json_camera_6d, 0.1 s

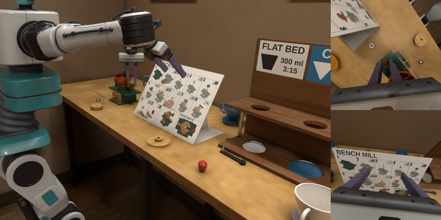R 36 -165 1148, 55 53 64, 60 29 -75, 114. L -182 -141 1455, -3 94 34, -99 1 -13, 25. Base. Camera 492, 3 -94 -34
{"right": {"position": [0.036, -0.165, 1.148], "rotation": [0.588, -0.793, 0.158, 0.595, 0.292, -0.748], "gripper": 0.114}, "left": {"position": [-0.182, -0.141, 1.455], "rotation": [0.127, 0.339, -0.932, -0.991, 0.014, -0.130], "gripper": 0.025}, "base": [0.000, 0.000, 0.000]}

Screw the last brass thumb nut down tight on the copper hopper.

{"right": {"position": [0.035, -0.166, 1.148], "rotation": [0.588, -0.794, 0.158, 0.595, 0.292, -0.748], "gripper": 0.114}, "left": {"position": [-0.183, -0.141, 1.456], "rotation": [-0.369, 0.304, -0.878, -0.929, -0.155, 0.337], "gripper": 0.000}, "base": [0.000, 0.000, 0.000]}
